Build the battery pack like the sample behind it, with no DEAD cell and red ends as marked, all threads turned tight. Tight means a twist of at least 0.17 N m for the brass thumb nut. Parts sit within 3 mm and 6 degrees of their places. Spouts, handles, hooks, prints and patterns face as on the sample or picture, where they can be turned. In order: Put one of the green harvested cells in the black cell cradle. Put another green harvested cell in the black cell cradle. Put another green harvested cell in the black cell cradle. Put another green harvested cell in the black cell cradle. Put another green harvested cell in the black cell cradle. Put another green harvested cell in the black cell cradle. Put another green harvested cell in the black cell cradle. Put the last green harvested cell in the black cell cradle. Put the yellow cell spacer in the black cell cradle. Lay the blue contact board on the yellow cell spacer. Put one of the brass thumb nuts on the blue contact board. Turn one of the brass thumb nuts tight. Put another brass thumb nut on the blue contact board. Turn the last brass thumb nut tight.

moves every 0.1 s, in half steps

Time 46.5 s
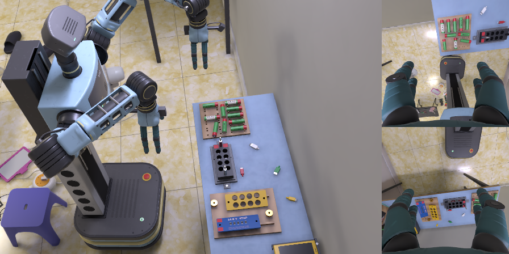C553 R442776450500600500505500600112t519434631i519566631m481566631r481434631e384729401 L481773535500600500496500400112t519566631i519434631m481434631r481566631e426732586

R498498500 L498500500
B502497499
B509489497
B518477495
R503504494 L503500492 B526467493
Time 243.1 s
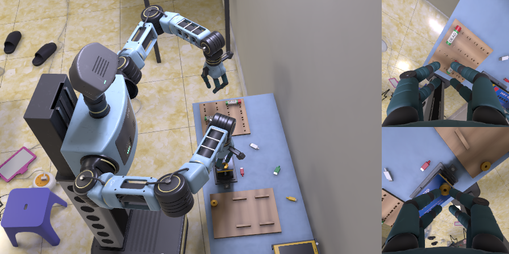C553 R494826452493600504445499416013t518485631i519514631m481514631r481486631e461758383 L493816533500600499561499421017t519517631i519483631m481483630r481517631e436772584

R490500477500340500500
R494500477502340500500
R500500476502340500500
R504500477500340500500
R510498478500340500500
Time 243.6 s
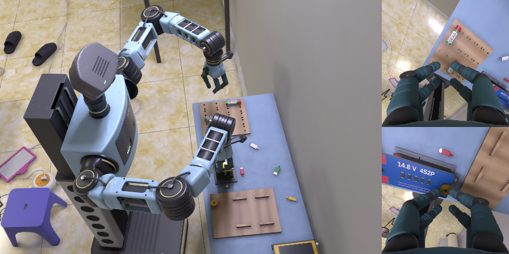C553 R493826448492600497538500407013t518485631i519514631m481514631r481485631e462761382 L493816533500600499561499421017t519517631i519483631m481483630r481517631e436772584

R513498481500342500500
R516500485500342500500e502508502
R518500489500342500500e502506502
R519500494500340500500e502508502
R520500498500348500500e502508502
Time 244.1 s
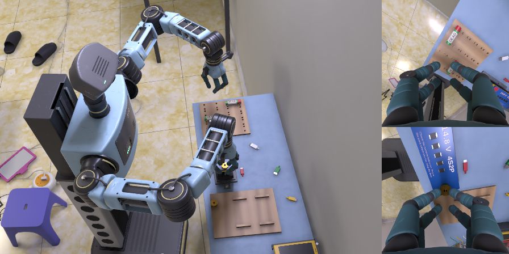C553 R497826445499600492600500498013t518485631i519514631m481514631r481485631e462763382 L493816533500600499561499421017t519517631i519483631m481483630r481517631e436772584

R514502499500388500500
R508504499500434500500
R502504498500470500500
hold
R498500498
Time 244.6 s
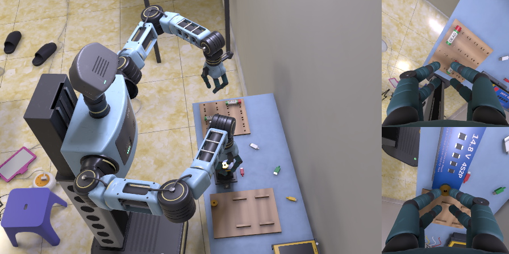C553 R499827445502600492593501536013t518485631i519514631m481514631r481485631e463764382 L493816533500600499561499421017t519517631i519483631m481483630r481517631e436772584

hold
hold
Rt500505500i500496500m500495500r500505500
R498500498500502500500
hold
R496500499500506500500t500504499i500494498m500494498r500506498
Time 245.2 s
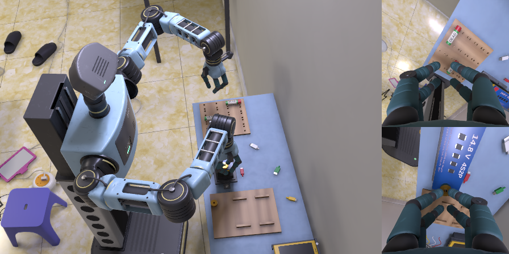C553 R499827445502600492593501536007t518489631i519512631m481510631r481490631e463764382 L493816533500600499561499421017t519517631i519483631m481483630r481517631e436772584

R495502497500520500500t500509496i500486494m500486494r500514494
R491504497500540500500t500513494i500479490m500480490r500520490
R487504496500578500500t500512494i500482491m500485492r500515492
R481504497500614500500t500511495i500483493m500488494r500512494
R478504502498640500500t500510496i500485494m500490495r500510495
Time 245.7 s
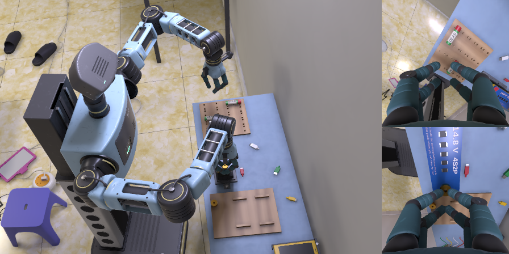C553 R497827445499600492600500494007t518489631i519512631m481505630r481494630e462764382 L493816533500600499561499421017t519517631i519483631m481483630r481517631e436772584

R476504504498652500500t501509496
R477504510498658500500m500491495r500509495e499490504
R480504514500660500500i500486494e499488504
R483504517500662500500e499488504
R487504519500662502500i500485493m500490495r500510495e499488504
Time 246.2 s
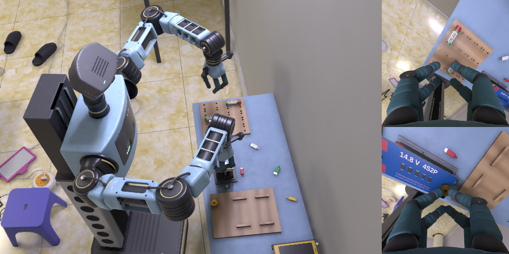C553 R493827448493600496546500411007t519489631i519512631m481506629r481494629e462762382 L493816533500600499561499421017t519517631i519483631m481483630r481517631e437772584

R492504522500662502500t500510496i500484493m500489495r500511495
R496504521500662502500t500511495i500483492m500488494r500512494
R502504520500662502500
R506504519500662502500
R509504517500660502500
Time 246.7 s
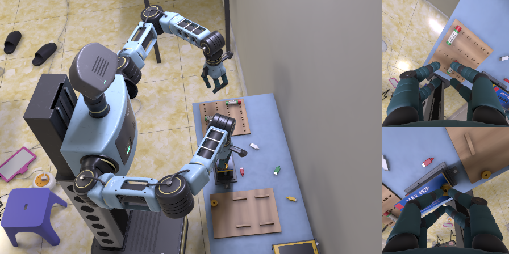C553 R494827452493600504444500417007t518489631i519512631m481506629r481494629e462759383 L493816533500600499561499421017t519517631i519483631m481483630r481517631e437772584

R513504514500660500500e496476511
R516504509500660500500e494470513
R518504507500662500500t500512495i500482492m500487493r500513493
R518504501500662500500
R520504496500662500500m500486493r500514493
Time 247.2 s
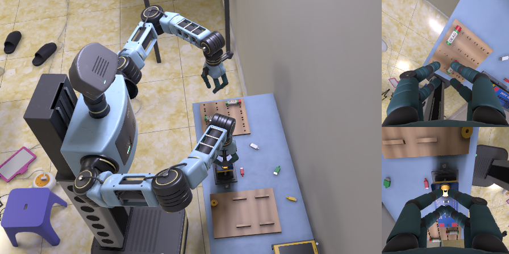C553 R498827454501600507400500508007t518489631i519512631m481505629r481494629e461754385 L493816533500600499561499421017t519517631i519483631m481483630r481517631e437772584

R519504491502662500500i500481491
R516504487502662500500
R513504483502662500500
R511504480500662500500e489462526
R506504479500662500500
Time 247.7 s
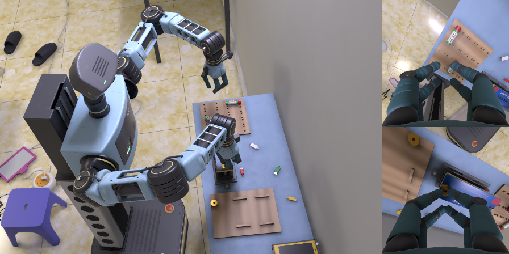C553 R501827451507600503459500591007t518489631i519511631m481505629r481494629e459748388 L493816533500600499561499421017t519517631i519483631m481483630r481517631e437772584

R502504477500654500500
R499504482500614500500
R498504488500568500500
R497504494
hold
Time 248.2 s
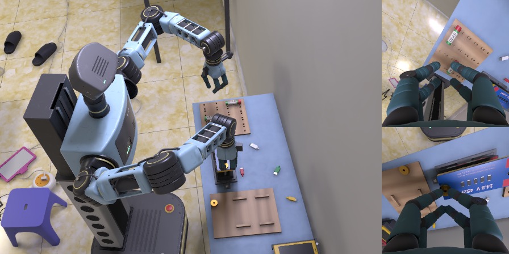C553 R502827449507600498517500599007t518489631i519511631m481505629r481494629e457743392 L493816533500600499561499421017t519517631i519483631m481483630r481517631e437772584

hold
hold
R498502498500500498500i500482492m500487494r500513494
R498500500500494498500t500508496i500487494m500492496r500508496
R498498502500480498500t500502499i500496498m500502500r500499500
R497496505500460500500t500497500i500502500m500508501r500492501
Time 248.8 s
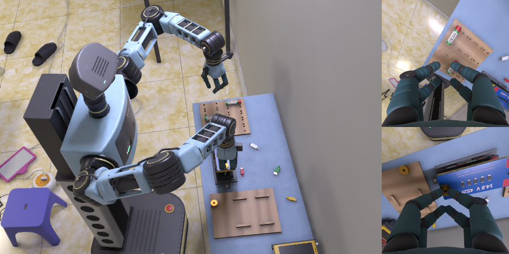C553 R502827449508600498516500599007t518488631i519511631m481506630r481494630e457743392 L493816533500600499561499421017t519517631i519483631m481483630r481517631e437772584

R496496511500422500500i500503501m500508502r500492502
R495494515502386500500t500496501i500504501
R491496518502362500500t500498501i500503501m500504501r500496501
R489498516502350500500t500499500i500501500
R484500515500344500500
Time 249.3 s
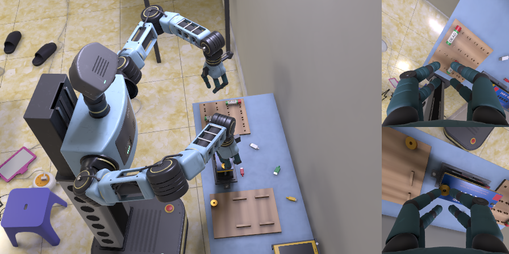C553 R501826452506600504448500585014t518485631i519515631m481514631r481486631e459747388 L493816533500600499561499421017t519517631i519483631m481483630r481517631e436772584

R482500511500342500500
R477498508500340500500
R476498504502340500500
R476498500502340500500e508530488
R477500496502340500500e507528493
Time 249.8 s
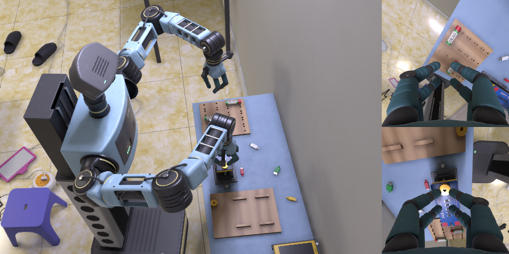C553 R497826454499600508400499496013t518485631i519514631m481515631r481485631e461755384 L493816533500600499561499421017t519517631i519483631m481483630r481517631e436772584

R478500490502340500500e507528493
R479500486502340500500e507528495
R482500481500342500500e505522495
R484500479500342500500
R490498477500342500500
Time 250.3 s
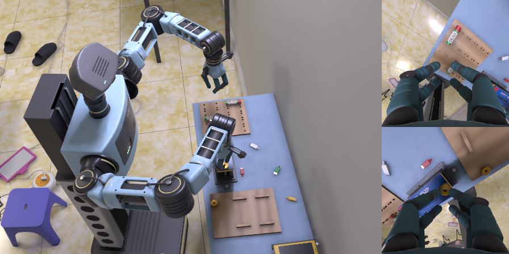C553 R493827452493600504455500411013t518485631i519514631m481515631r481485631e462759383 L493816533500600499561499421017t519517631i519483631m481483630r481517631e436772584

R494498477500340500500
R500500478500340500500
R504500477500340500500
R508500478500340502500
R513500481500340502500e502508502
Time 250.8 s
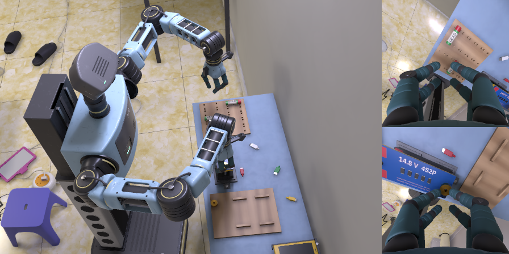C553 R494826447493600495556500417013t518485631i519514631m481515631r481485631e462763382 L493816533500600499561499421017t519517631i519483631m481483630r481517631e436772584

R516500485500340500500
R518500489500342500500
R519498494500342500500
R520498496500348500500
R514502499500388500500
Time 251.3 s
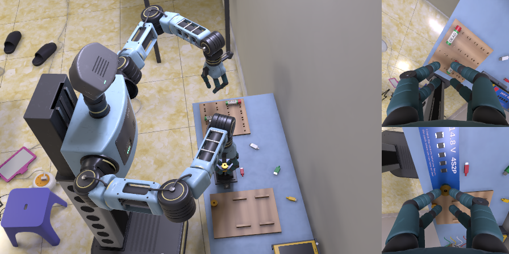C553 R498827445500600492600501508013t518485631i519514631m481515631r481485631e463765382 L493816533500600499561499421017t519517631i519483631m481483630r481517631e436772584

R508504499500434500500
hold
hold
R498502498
hold
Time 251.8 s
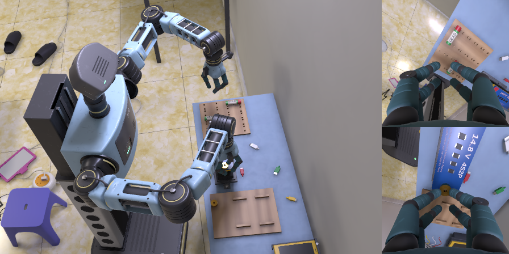C553 R499827445502600492593501536013t518485631i519514631m481515631r481485631e463765382 L493816533500600499561499421017t519517631i519483631m481483630r481517631e436772584

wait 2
R498500498500496500500t500504500i500495500m500495500r500505500
R498500498500494500500
Rt500504500
R498500498500500500500t500503499i500494498m500494498r500506498
R496502499500516500500t500509496i500484493m500486493r500514493
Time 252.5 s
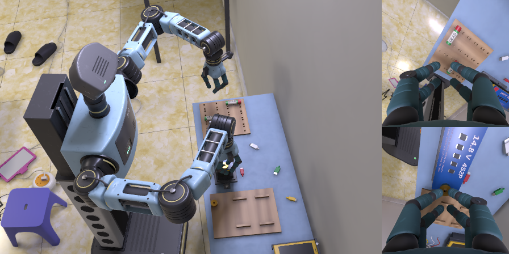C553 R499827446503600492593500538008t518488631i519512632m481510631r481490631e463765382 L493816533500600499561499421017t519517631i519483631m481483630r481517631e436772584

R491504497500538500500t500514494i500478489m500479489r500521489
R485504497500576500500t500513494i500479490m500483491r500517491e501496504
R479504498500612500500i500480490m500485492r500515492e501492506
R476504500500640500500e498488502
R474504505498652500500m500486493r500514493
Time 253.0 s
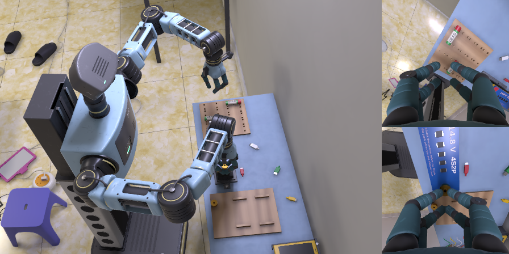C553 R497827445499600492599500488007t518489631i519511631m481505629r481495629e463764382 L493816533500600499561499421017t519517631i519483631m481483630r481517631e436772584

R477504510498658500500
R478504514498660502500
R483504517500660502500
R485504519500660500500
R492504522500662500500e499488504
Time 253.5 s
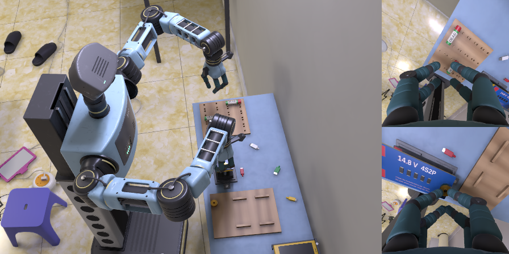C553 R493827448493600497539500408007t518489631i519511631m481505629r481495629e462763382 L493816533500600499561499421017t519517631i519483631m481483630r481517631e436772584

R496504523500662500500e496484503
R500504522500662502500e497482507
R506504519500660502500
R509504519500660502500
R513504516500662500500
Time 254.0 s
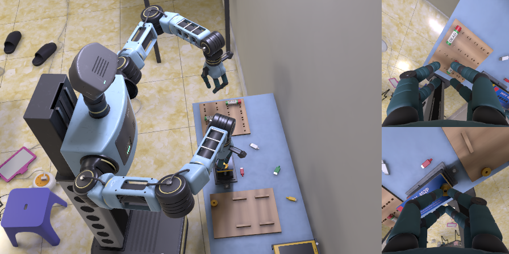C553 R494827452493600504438499421007t518489631i519511631m481505629r481495629e462759383 L493816533500600499561499421017t519517631i519483631m481483630r481517631e436772584

R516504511502662500500
R518504507502662500500
R519504503502662500500
R520504498500660500500e493468516
R519504492500660500500
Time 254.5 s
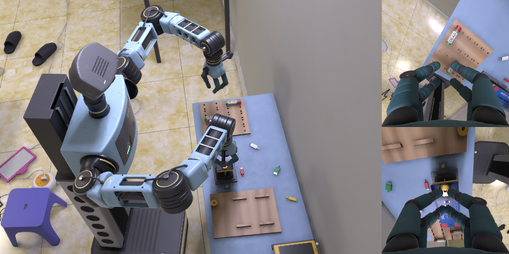C553 R498827454501600508401500516007t518488631i519511631m481505629r481495629e461755385 L493816533500600499561499421017t519517631i519483631m481483630r481517631e437772584

R516504489500654500500i500479490m500485492r500515492
R512504490500614500500
R505504493502568500500
R501504496
hold
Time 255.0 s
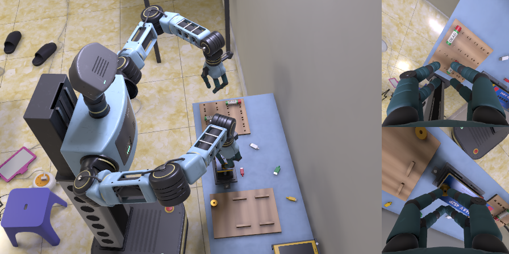C553 R501827453505600505434500575007t518488631i519511631m481505629r481495629e459750387 L493816533500600499561499421017t519517631i519483631m481483630r481517631e437772584

hold
hold
R498502498
R498500500500496500500t500510496i500485493m500490495r500510495
R496498501500482500500t500503499i500495498m500501500r500499500
R492496503500460500500t500498500i500503500m500508502r500492502
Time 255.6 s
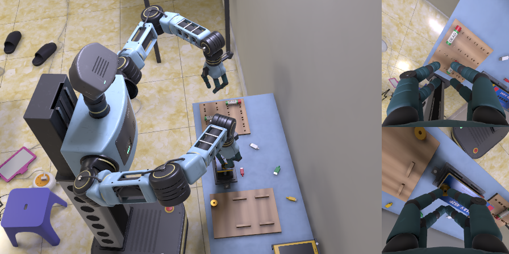C553 R501827453505600505434500575007t518488631i519511631m481506629r481494629e460750387 L493817533500600499561499421017t519517631i519483631m481483630r481517631e437772584

R489496506502424498500t500497500i500504500m500509502r500491502
R483494507502388500500
R479496506502364500500
R478498502500352500500
R477500498500346500500
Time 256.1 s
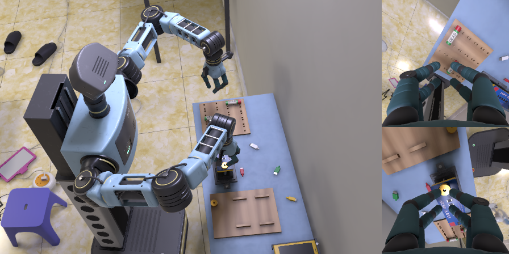C553 R498827454501600508401499515013t518485631i519515631m481514631r481486631e461755385 L493816533500600499561499421017t519517631i519483631m481483630r481517631e436772584

R477500494502344500500e507526493
R478498490502344500500
R479498486502344500500
R483500483500344500500
R486500480500344500500
